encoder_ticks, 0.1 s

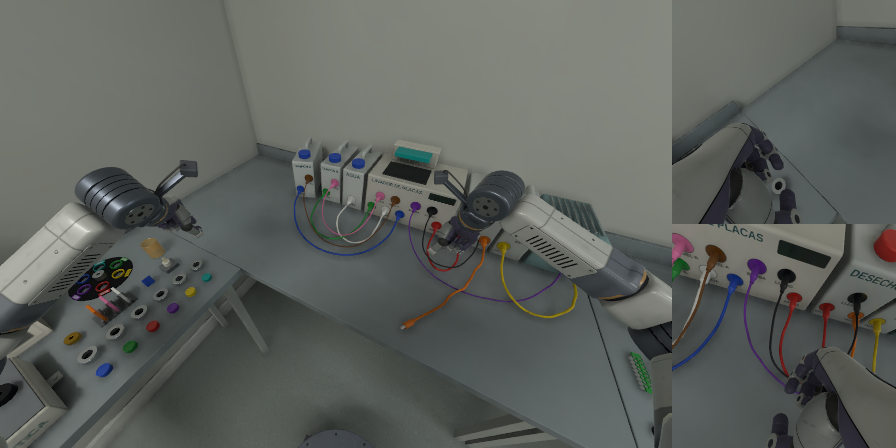R joints 52 56 -46 113 63 -96 93, 513 -251 129, -16 45 -88, 67 -60 -43, 13, tips 17 27 106, 17 67 108, 7 43 74, -10 40 66, -22 39 60. L joints 38 60 -24 123 42 -97 82, 530 340 197, 19 -22 -96, -74 -67 0, 13, tips 17 -28 107, 17 -67 108, 7 -44 74, -10 -40 66, -21 -39 60. Torso joints 714. Base. Head 0 43. Camera 133 0 581, 73 0 -68, 0 -100 0
2642,2681,1524,3333,2768,951,3109,13,17,27,106,17,67,108,7,43,74,-10,40,66,-22,39,60,2480,2733,1779,3449,2530,942,2984,13,17,-28,107,17,-67,108,7,-44,74,-10,-40,66,-21,-39,60,714,0,0,2048,2048,2537

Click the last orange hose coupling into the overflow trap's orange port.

2617,2713,1522,3395,2759,994,3038,13,17,27,106,17,67,108,7,44,74,-10,40,65,-21,39,59,2480,2733,1779,3449,2529,941,2984,13,17,-27,106,17,-67,108,7,-44,74,-10,-40,66,-21,-39,60,714,0,0,2048,2048,2537
